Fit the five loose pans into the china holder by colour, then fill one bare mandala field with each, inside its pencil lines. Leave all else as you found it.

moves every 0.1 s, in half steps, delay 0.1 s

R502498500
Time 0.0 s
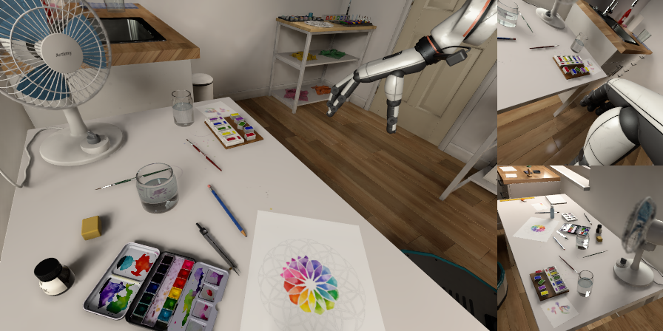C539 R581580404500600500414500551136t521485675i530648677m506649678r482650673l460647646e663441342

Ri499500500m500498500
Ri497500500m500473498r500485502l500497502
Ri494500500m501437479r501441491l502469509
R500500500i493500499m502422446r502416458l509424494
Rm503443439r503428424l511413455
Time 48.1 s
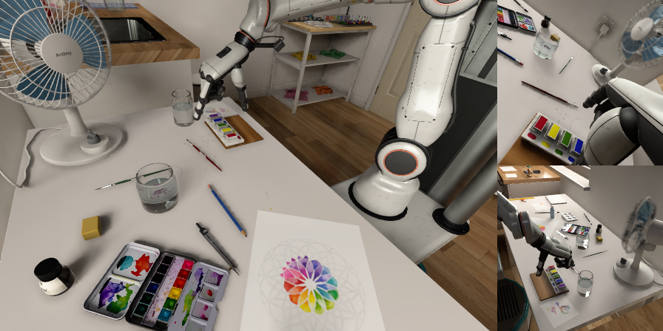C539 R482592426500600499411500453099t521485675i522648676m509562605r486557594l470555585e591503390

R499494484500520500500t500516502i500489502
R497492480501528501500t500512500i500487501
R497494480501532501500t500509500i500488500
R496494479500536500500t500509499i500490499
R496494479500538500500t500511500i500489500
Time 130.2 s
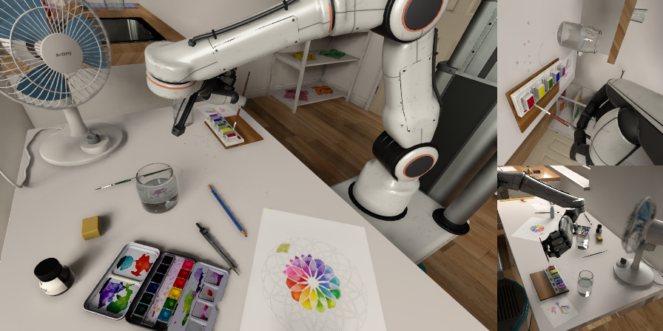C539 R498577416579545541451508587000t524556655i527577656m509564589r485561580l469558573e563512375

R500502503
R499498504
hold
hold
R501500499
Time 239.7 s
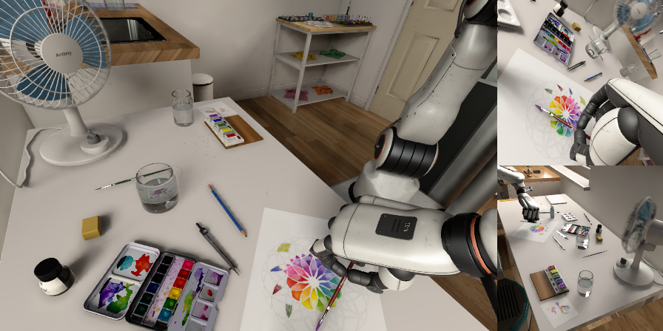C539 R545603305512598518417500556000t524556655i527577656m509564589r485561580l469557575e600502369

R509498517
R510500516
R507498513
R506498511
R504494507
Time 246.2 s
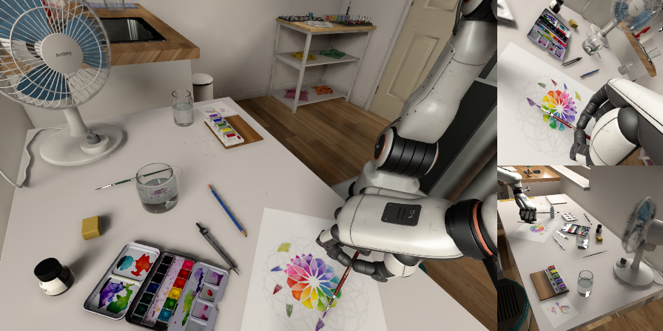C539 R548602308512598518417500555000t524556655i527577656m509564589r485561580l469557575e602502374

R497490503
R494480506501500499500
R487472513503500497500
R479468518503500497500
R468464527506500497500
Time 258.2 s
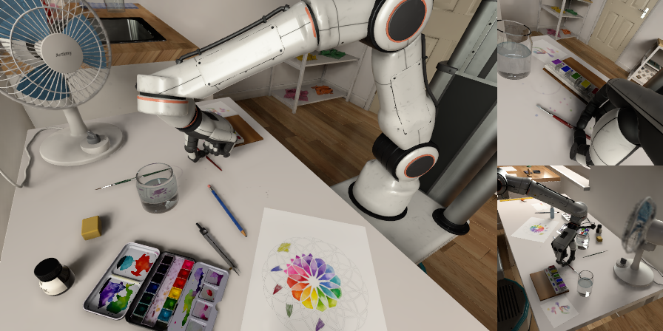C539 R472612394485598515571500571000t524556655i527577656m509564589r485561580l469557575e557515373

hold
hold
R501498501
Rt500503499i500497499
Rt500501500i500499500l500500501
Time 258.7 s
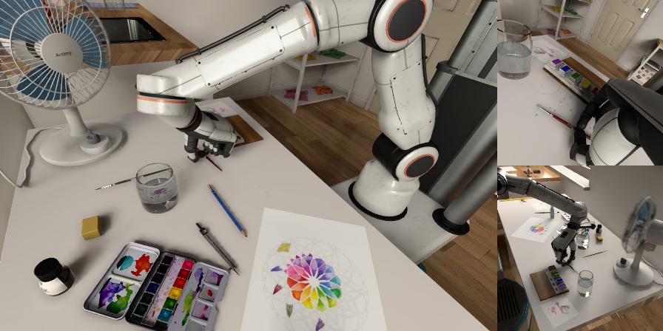C539 R472612394485598515571500571000t524556655i527577656m509564589r485561580l469557575e557515373

Rt500499500i500501500l500500501
Rt500498500i500502500l501500500
Rt500497500i500503500l501500500
Rt500494500i499506500m500499504r500499502l501500502
Rt500493499i499507500m500499508r500497508l501500504
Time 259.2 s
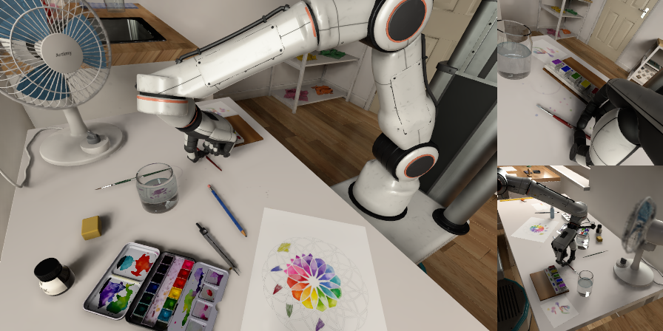C539 R472612394485598515571500571000t524553655i526579656m509564589r485561580l468556575e557515373

Rm500499508r500498505l501499504
Rm499500509r501496506l501500502
Rm499500503r501497505l501500502
R501494501t501500500m500500503l501500502
R501486501m500500503r500500503l501500502
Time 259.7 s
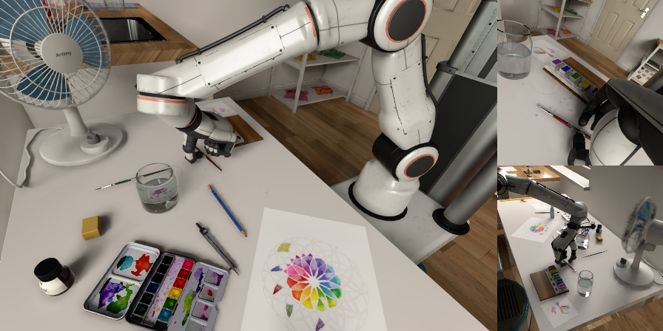C539 R472612394486598515571500571006t524547654i525586656m509563600r486556589l469556580e557515373

R503474500r500501502l501500502
R501464499m500500503r499501502l500500502
R500464500m500500503r499501502l500500503
R501470501
R501482501m500499502r500500501
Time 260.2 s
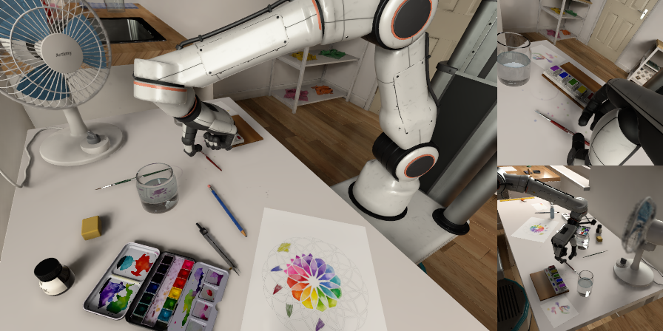C539 R472605394485598515571500571006t525547654i525586656m509562604r486557593l469556583e559514373

R501492501
hold
hold
R506490500t500494500i499506500
R511476500t499489500i498511500
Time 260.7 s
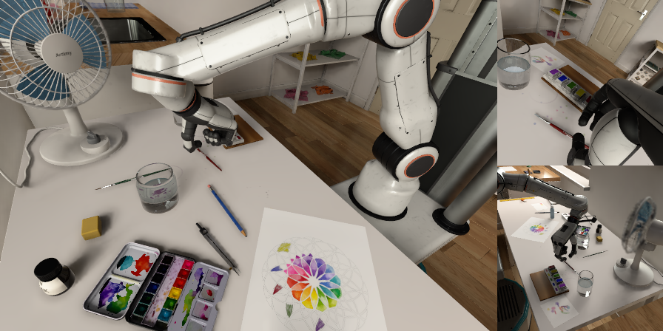C539 R472603394486598515571500571005t525547654i525586656m509561606r486557594l469556584e560514373

R518460499t498484503i497516503
R521448499t495486507i497513506
R524444499t496492506
R525442500
R525444500t500499501
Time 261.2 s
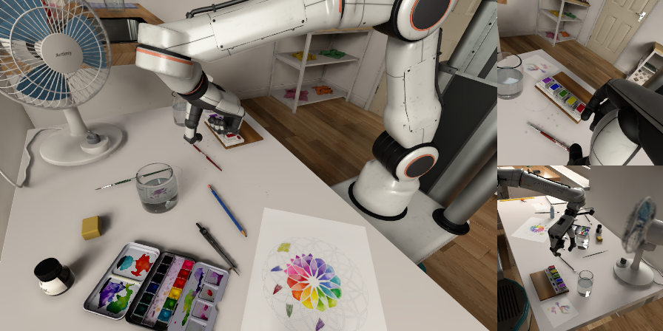C539 R477591394485598514571500571033t520529661i522604662m509561606r486557594l469556584e568510374

R523446500
R517458500
R513474499t501500500
R507488499
hold
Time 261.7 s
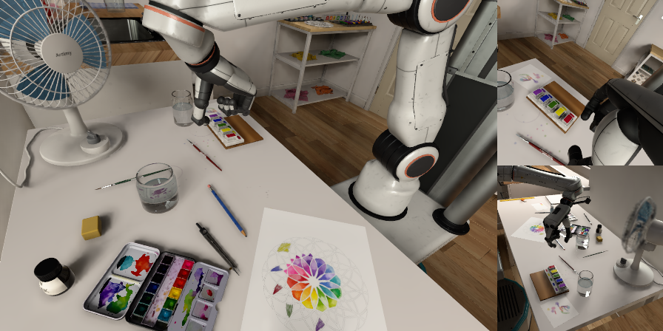C539 R482580394485598514571500571033t521529661i522604662m509561606r486557594l469556584e572508375

hold
R501500501
hold
hold
hold
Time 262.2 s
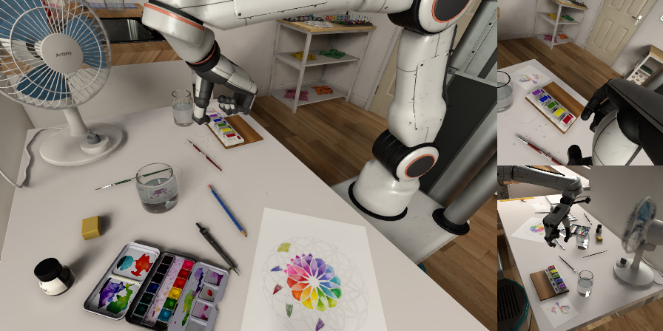C539 R482580394485598515571500571033t522529661i522604662m509561606r486557594l469556584e572508375

hold
hold
hold
hold
hold
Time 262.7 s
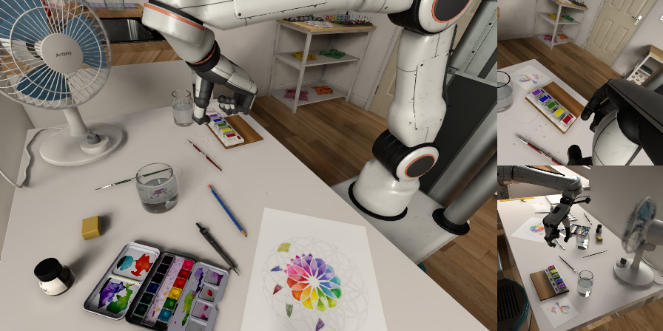C539 R482580394485598515571500571033t522529661i522604662m509561606r486557594l469556584e572508375

hold
hold
hold
hold
hold
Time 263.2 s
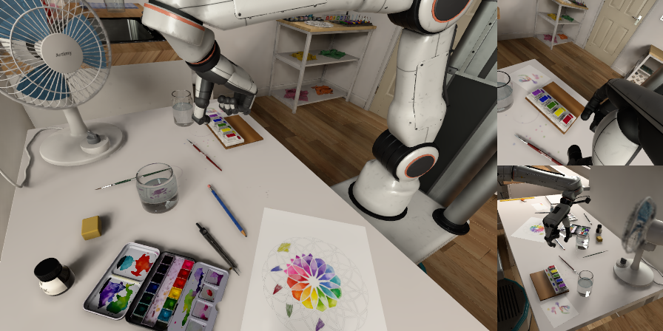C539 R482580394485598515571500571033t522529661i522604662m509561606r486557594l469556584e572508375

done
